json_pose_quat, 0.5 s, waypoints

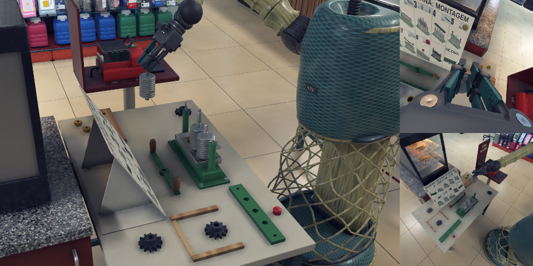R 756 -251 292, 73 -3 -68, -3 -100 0, 13. Base. Camera 1485 1159 969, -48 -71 -51, -84 54 4
{"arm": {"position": [0.756, -0.251, 0.292], "rotation": [0.009, 0.917, -0.014, 0.398], "gripper": 0.013}, "base": [0.000, 0.000, 0.000]}

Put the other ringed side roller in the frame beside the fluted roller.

{"arm": {"position": [0.696, -0.116, 0.335], "rotation": [-0.009, 0.916, 0.033, 0.400], "gripper": 0.000}}
